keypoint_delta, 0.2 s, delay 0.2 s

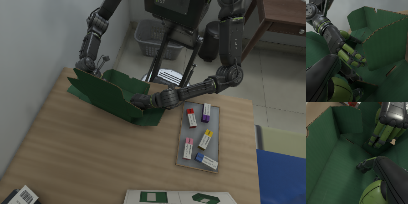R -188 782 423, 1 100 -3, 81 -2 -59, 96, tips 16 -9 123, 24 104 125, 5 104 125, -10 40 66, -21 39 60. L -69 750 342, -32 92 -23, 85 17 -50, 0, tips 13 -37 123, 24 -48 125, 6 -49 124, -10 -43 56, -22 -41 51. Base. Camera 798, 2 89 46, 100 -2 0

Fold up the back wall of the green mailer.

R495442505501499502495503509t499500501i500499501m501497500r500500499l501500500 L498512496503501502503501502t507463480i493520490m499517489r500500500l500500500 B500500500
